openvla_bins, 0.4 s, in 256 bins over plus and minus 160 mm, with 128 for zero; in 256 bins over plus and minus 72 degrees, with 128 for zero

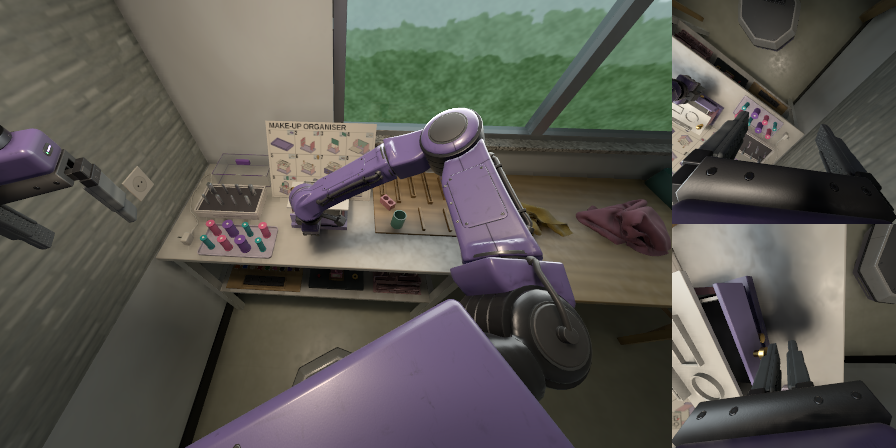R -70 18 758, 2 35 94, -5 94 -35, 14. L -355 -1 318, 0 58 81, -90 35 -25, 94. Base. Head -26 54. Camera 727, 0 -58 -81

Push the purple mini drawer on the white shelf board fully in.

129 114 145 128 128 128 40 128 128 128 128 128 128 255 128 128 128 128 128
